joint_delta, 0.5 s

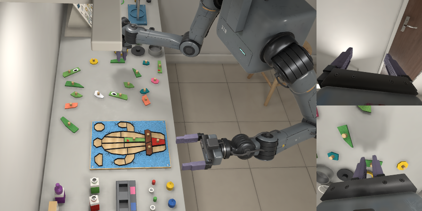R joints 3 3 40 86 30 -91 22, 327 -539 65, 0 0 -100, 100 -3 0, 21. L joints -36 14 22 137 -25 -7 29, 428 296 399, 97 -26 -3, 26 97 0, 94. Torso joints 573. Base. Camera 875 893 1470, -32 -57 -75, -91 40 8

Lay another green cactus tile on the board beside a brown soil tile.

R564532570381516564539500 B500500500
